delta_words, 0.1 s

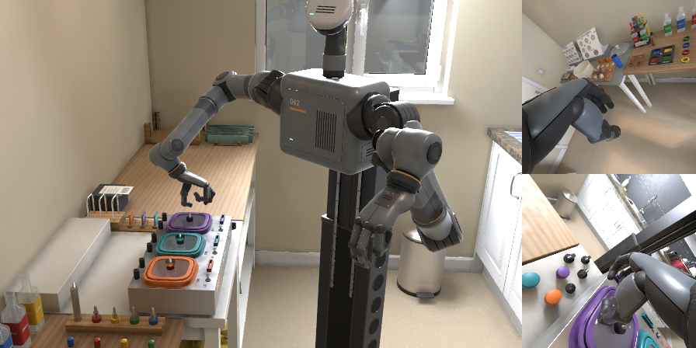R -206 784 1702, 6 99 -15, 98 -3 21, 23, tips 17 19 108, 26 73 110, 6 44 75, -13 40 67. L 215 527 929, -1 100 0, 72 0 70, 36, tips 17 -20 124, 26 -73 124, 6 -73 124, -13 -40 67. Base. Camera 1767, 0 36 93, 100 -1 0

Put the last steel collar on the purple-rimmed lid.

R right 4 down 20 away 23 tipnear 1 ccw 9 tipright 1 open 1t500500500i500500500m500500500r500500500 L right 0 open 1t500500500i500500500m500499500r500500500 B500500500
